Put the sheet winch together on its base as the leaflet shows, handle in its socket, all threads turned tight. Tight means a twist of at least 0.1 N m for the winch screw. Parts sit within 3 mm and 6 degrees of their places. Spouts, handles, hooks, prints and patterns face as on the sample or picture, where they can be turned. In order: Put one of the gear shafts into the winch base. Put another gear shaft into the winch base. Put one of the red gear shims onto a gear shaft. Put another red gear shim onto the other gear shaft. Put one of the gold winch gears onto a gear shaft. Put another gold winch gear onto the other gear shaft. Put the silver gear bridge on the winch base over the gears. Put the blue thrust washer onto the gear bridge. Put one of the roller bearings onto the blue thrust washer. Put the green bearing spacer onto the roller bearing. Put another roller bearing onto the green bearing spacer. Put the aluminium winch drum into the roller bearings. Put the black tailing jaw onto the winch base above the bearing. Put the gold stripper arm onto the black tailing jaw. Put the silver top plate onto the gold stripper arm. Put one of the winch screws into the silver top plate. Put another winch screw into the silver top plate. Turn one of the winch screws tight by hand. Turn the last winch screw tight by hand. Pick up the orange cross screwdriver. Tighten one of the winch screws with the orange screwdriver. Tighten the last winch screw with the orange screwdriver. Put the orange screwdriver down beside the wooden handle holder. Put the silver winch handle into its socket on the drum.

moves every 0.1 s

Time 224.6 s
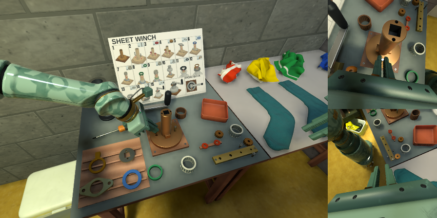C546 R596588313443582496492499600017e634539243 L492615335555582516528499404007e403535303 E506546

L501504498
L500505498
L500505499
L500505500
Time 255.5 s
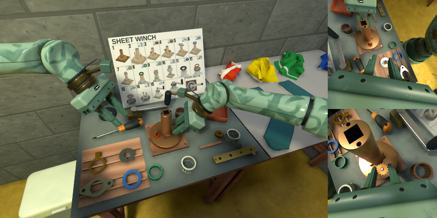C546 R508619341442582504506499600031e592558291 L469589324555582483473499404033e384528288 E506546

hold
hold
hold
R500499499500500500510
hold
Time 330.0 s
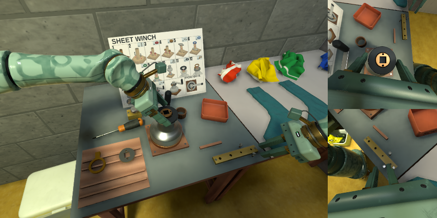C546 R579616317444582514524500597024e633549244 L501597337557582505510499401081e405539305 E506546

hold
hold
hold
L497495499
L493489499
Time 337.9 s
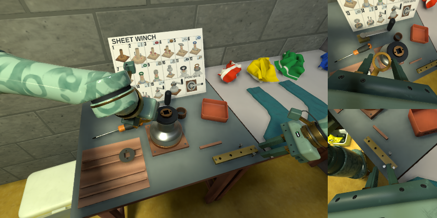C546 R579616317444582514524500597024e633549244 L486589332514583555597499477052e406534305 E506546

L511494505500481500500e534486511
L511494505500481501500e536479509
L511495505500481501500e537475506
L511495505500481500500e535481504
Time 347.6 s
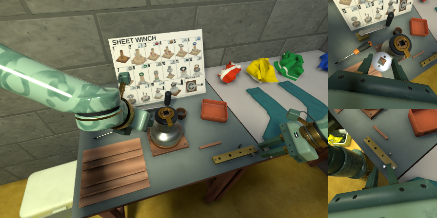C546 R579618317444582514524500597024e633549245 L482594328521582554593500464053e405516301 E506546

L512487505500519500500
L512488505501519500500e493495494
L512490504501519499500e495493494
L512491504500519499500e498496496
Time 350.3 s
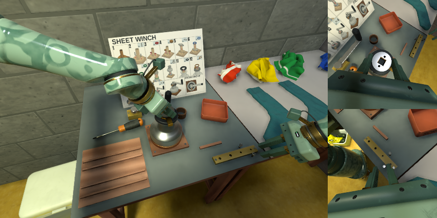C546 R579617317444582514524500597024e633549244 L502593339546582534560500420053e413517304 E506546

hold
hold
hold
L500501499
L500503499
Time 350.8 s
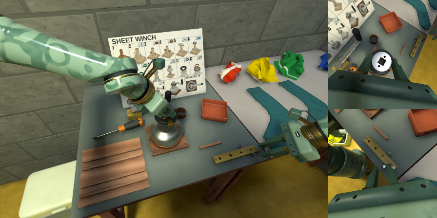C546 R579617317444582514524500597024e633549244 L502593339546582534560500420053e413517304 E506546

L500503500500500501500
L499503500
hold
L500499500
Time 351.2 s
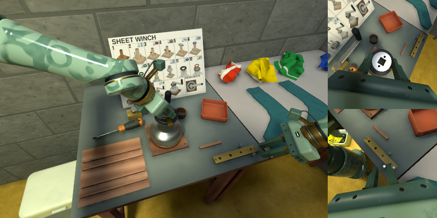C546 R579617317444582514524500597024e633549244 L502594339546582534560500420053e413517305 E506546

hold
hold
hold
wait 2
L499500499500500500510
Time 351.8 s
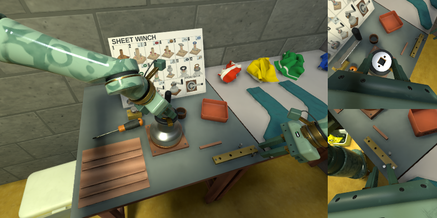C546 R579617317444582514524500597024e633549244 L502593339546582534560500420053e414517304 E506546

hold
hold
hold
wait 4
R497503501 L497494498
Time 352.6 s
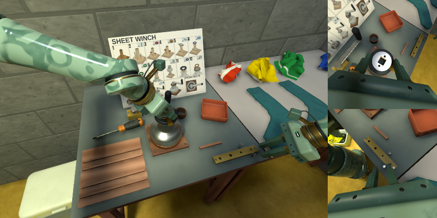C546 R579617317444582514524500597024e633549244 L502593338546582534560500420063e414517304 E506546

R494508503 L493489495
R492513503 L487484492500502499500
R493514503500499499500 L482483490500505500500
R496512502 L475488490500510500500
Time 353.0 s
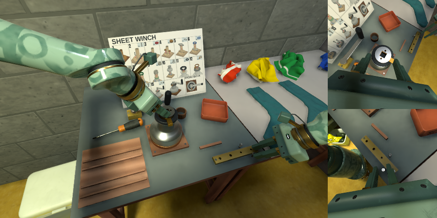C546 R575622318444582513523500597024e632551247 L496587335548582532555500417063e407513300 E506546

R499508500 L470495491500515500500
R499504500 L468499493500518500500
L469501494500519500500
L469503494500519500500
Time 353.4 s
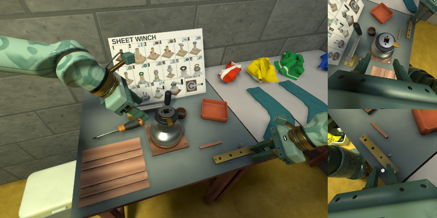C546 R575624319444582514523500597024e631552248 L482587332555582518532500405063e392517293 E506546

L469503494500519500500
L469503493500519500500
L469503493500519501500
L468504493500519501500
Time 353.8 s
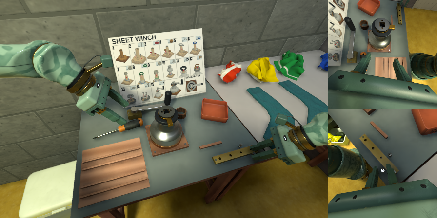C546 R575624319444582514523500597024e632552248 L469588329558582502504499400063e382525286 E506546

L468503493500519501500
L470503494500518501500
L473503495500517501500
L479502496500513500500
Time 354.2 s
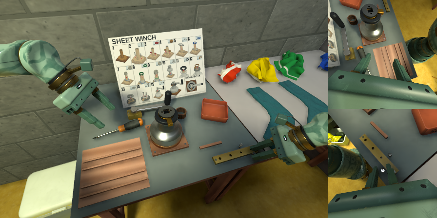C546 R575624319444582514523500597024e632552248 L456589327557581487479499402063e378528282 E506546

L486501497500509500500
L493500498
hold
hold
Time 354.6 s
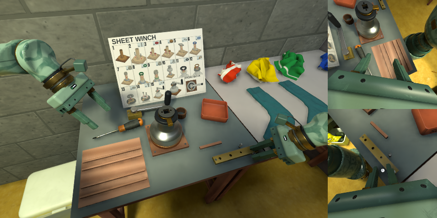C546 R575624319444582514523500597024e631552248 L453589326556581484473499404063e377529281 E506546

R500500499501500500483
hold
hold
hold
R500498500500500500497
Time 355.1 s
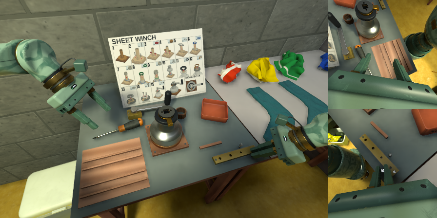C546 R575624318444582514523499597010e632552248 L454589326556581484474499404063e377529281 E506546

R500494500500500500497
R500488500500500500497
R498480500
R494474501500501500500
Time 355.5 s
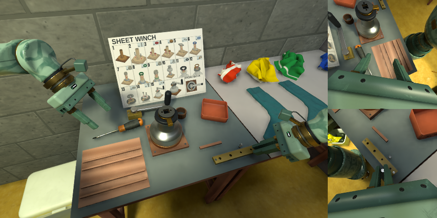C546 R575618319444582514523499597010e632550247 L454589326556581484474499404063e377529281 E506546

R484473504499502500500
R472473508499503500500
R463474511500504500500
R458475513500505500500
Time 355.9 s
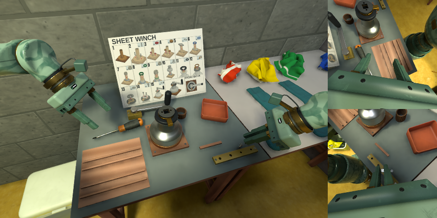C546 R562606322446582517528499596010e631548251 L454589326556581484474499404063e377529281 E506546

R456476513500505501500e488492527
R456476513500505501500
R456477512500505500500
R456477512500505500500
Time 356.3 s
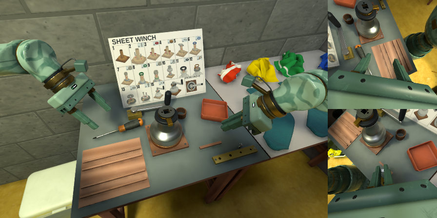C546 R543596328447582521536500593010e625545264 L454590327556581484474499404063e377529281 E506546

R456476513500505500500
R457476513500505500500
R457476513500505500500
R457477513500505501500
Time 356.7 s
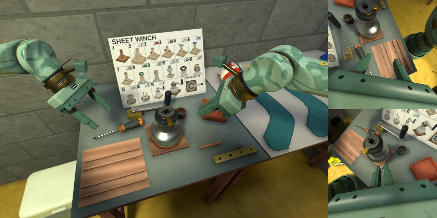C546 R526587333448582524542500591010e614540278 L454590326556581484474499404063e377529281 E506546

R460480511500505501500
R465484510500504500500
R474494508501503500500
R482503505501503500500e485498510
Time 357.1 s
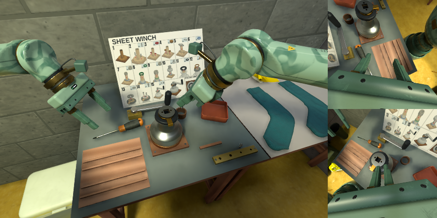C546 R510582338449582527548500588010e602537287 L454590327556581484474499404063e377529281 E506546

R491509502e493501505
R496510500
R499507499
hold
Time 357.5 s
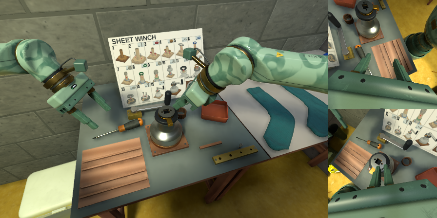C546 R508585338450582528549500587010e600538288 L454589326556581484474499404063e377529281 E506546

R501500499
hold
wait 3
R496500501
R492500503
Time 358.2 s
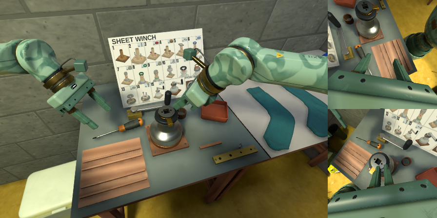C546 R508585338450582528548500587010e599538289 L454589326556581484474499404063e377529281 E506546

R489500505
R488501505500499501500
R491502503
R495502502
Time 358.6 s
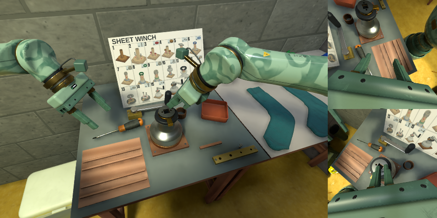C546 R503586340449582527548501588010e596539291 L454589326556581484474499404063e377529281 E506546

R498501501
R499500500
hold
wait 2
R500500499
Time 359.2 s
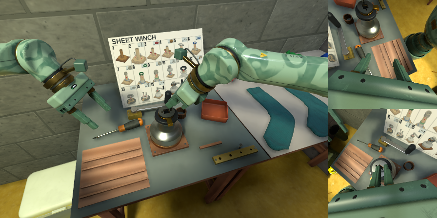C546 R502586341449582527548501588010e595539291 L454589326556581484474499404063e377529281 E506546

R500502498
R500503498
R500502499
R500502499
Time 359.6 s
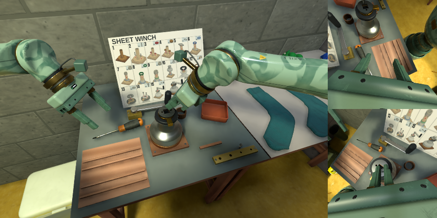C546 R502587340449581527548501588010e595540291 L454589326556581484474499404063e377529281 E506546

R500503499
R500503500
R500503500
R500503499
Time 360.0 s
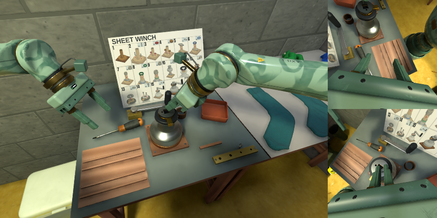C546 R502589340449581527548501588010e595541291 L454589326556581484474499404063e377529281 E506546

R500503499
R500503500
R500502500
R500501499
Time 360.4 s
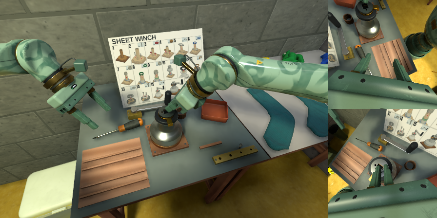C546 R502590340449582527548501588010e595541291 L454589326556581484474499404063e377529281 E506546

hold
hold
R500499499500500500510
hold
hold
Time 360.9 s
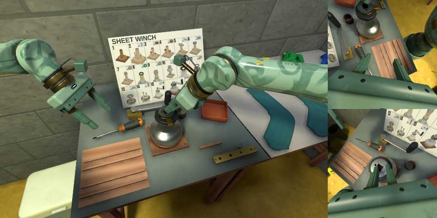C546 R502590340449582527548501588020e595541291 L454589326556581484474499404063e377529281 E506546

hold
hold
R503495498
R507490496
R512485494
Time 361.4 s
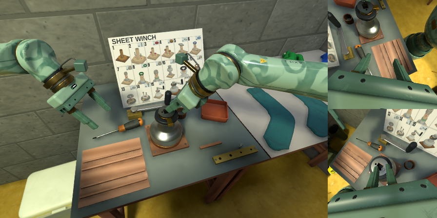C546 R504588340449581527548501588020e596540291 L454589326556581484474499404063e377529281 E506546

R518485492500501500504
R527493490
R536504489500502500500
R543513489500503500500
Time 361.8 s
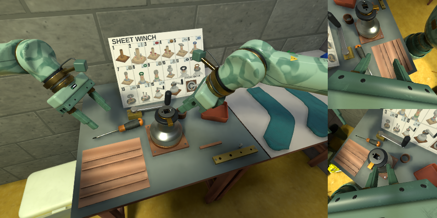C546 R515586336449581529549500587024e606539284 L454589326556581484474499404063e377529281 E506546

R546518489500503500500
R547520489500503500500
R547520489500503499500
R547520488499504499500e526504466
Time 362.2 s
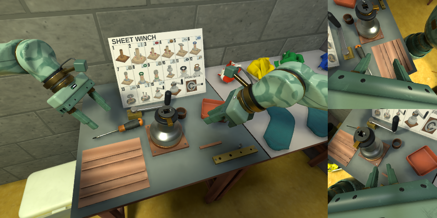C546 R536594332451581531554500584024e620544270 L454589326556581484474499404063e377529281 E506546

R546520488499504500500e524503465
R546520489500503500500 Le502496502
R547521489500503500500
R546520490500503500500
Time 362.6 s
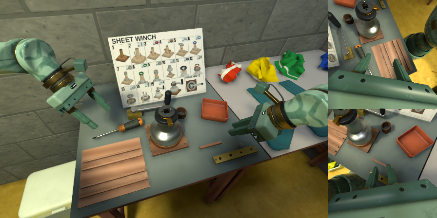C546 R556603327452581534558500581024e630545254 L454589326556581484474499404063e377527281 E506546

R542520491500503500500
R531522494500503499500
R519523498
R508519501
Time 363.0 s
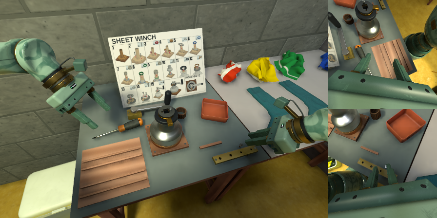C546 R570612324454581535561500579024e633548246 L454589326556581484474499404063e377527281 E506546

R500514501500501500500
R498507501
hold
hold
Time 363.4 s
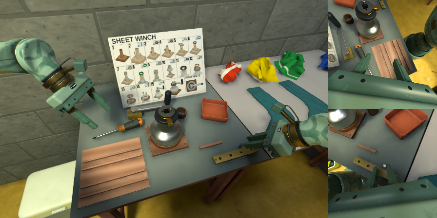C546 R570616325454581536562500579024e632549247 L454589326556581484474499404063e377527281 E506546

hold
hold
R498503503
R495508506500499500500
R494512507
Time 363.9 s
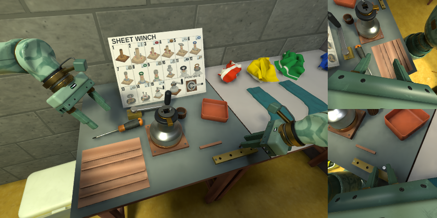C546 R569619327454581535561500579024e632550249 L454589326556581484474499404063e377527281 E506546

R495514507501500499500
R497512504501500499500
R499508501
hold
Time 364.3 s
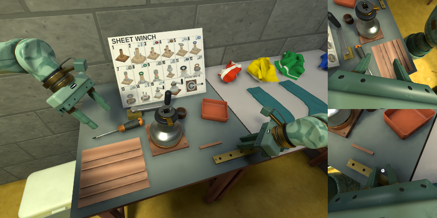C546 R567623328455582536561499579024e630552252 L454589326556581484474499404063e377527281 E506546

hold
hold
R500500500500500500483
hold
hold
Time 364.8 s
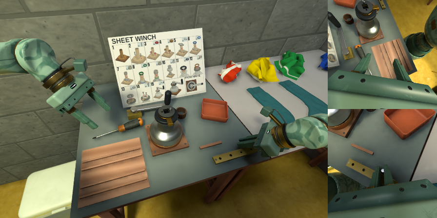C546 R567623328455582536561499579010e630553252 L454589326556581484474499404063e377527281 E506546

hold
R500496499
R500491499e501493499
R499484500
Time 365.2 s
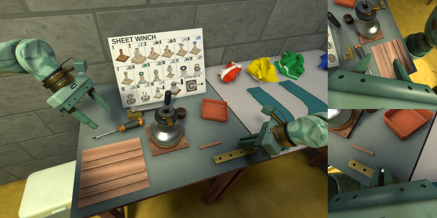C546 R567621329455582536561499579010e630552252 L454589326556581484474499404063e377527281 E506546

R497478500
R490474501
R478472502
R467472504
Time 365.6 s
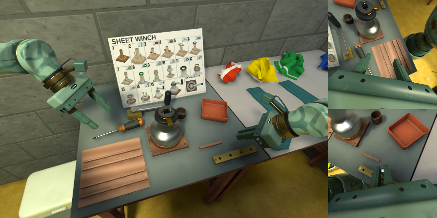C546 R561610329455582536561499579010e630548253 L454589326556581484474499404063e377527282 E506546

R460473504
R457475504
R456475505500501501500e483490530
R456475505e480489531
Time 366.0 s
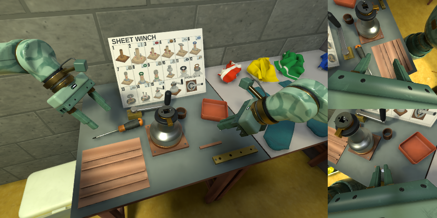C546 R542599331455581536562499579010e624545264 L454589326556581484474499404063e377527281 E506546

R456475504
R456475504500500500500
R456475505
R456475505500501500500
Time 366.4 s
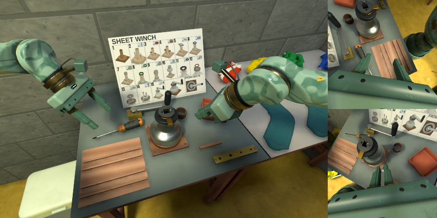C546 R525590333455582536562500579010e614541278 L454589326556581484474499404063e377527281 E506546

R456476504
R458477504
R463481504
R470489503
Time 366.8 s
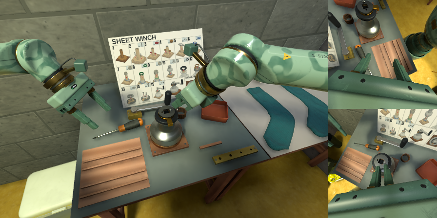C546 R506580335455582536562500578010e600536288 L454589326556581484474499404063e378527281 E506546

R477499502
R486506501
R495510500
R499509499
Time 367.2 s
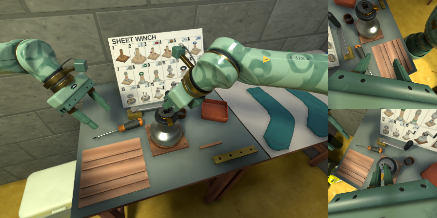C546 R500583336455582536562500578010e594537292 L454589326556581484474499404063e378527281 E506546

hold
hold
hold
hold
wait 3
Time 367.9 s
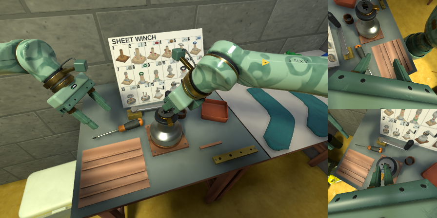C546 R500583336455581536562500578010e594537292 L454589326556581484474499404063e378527281 E506546

R497501502e496497502
R494503504
R491504505
R490505506
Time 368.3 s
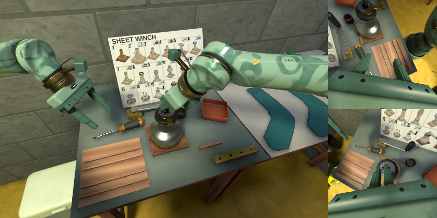C546 R498584337455582536562500578010e592537293 L454589326556581484474499404063e378527281 E506546

R492505504
R495504503
hold
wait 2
R500500499
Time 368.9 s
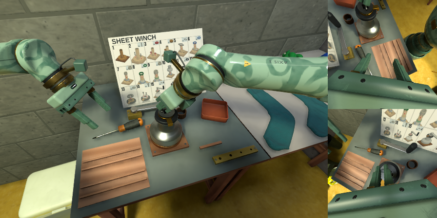C546 R496586339455581536562500578010e589538294 L454589326556581484474499404063e377527281 E506546

R499501499
R499502499
R500503499
R500503499
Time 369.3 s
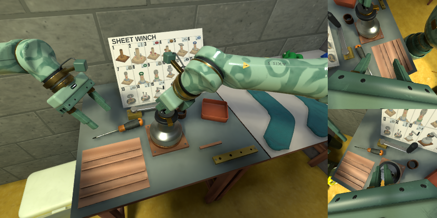C546 R495587339455581536562500578010e589539294 L454589326556581484474499404063e378527281 E506546

R500503499
R500502499
R500502499
R500503500
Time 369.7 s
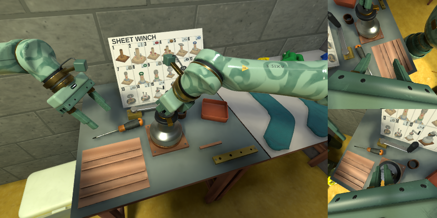C546 R495588339455581536562500578010e589540294 L454589326556581484474499404063e378527281 E506546

R501503500
R500498499
R500496499
hold
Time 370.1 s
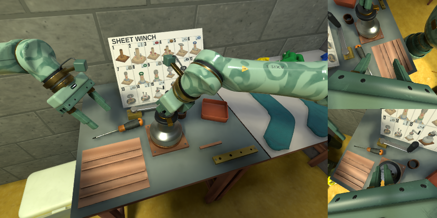C546 R495589339455581536562500578010e589540294 L454589326556581484474499404063e377527281 E506546

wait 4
R500498500
R500497500
hold
R500500499
